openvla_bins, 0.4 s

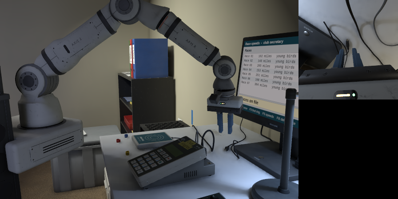R 271 106 882, 12 94 31, -84 -7 53, 21. Camera 351, -2 -98 -18

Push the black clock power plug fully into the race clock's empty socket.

131 132 131 128 128 128 49
